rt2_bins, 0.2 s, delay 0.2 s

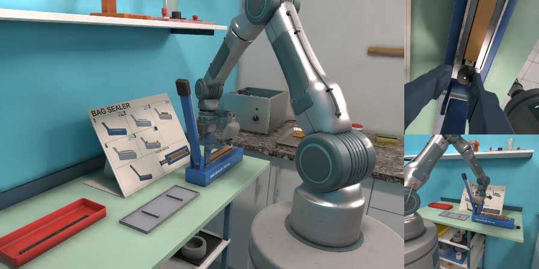R 457 264 82, -10 1 -99, -52 -85 5, 33. Base. Camera -636 306 514, 96 -2 -30, -1 -100 4

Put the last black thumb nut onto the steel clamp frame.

0 130 125 128 128 128 128 160 128 128 128
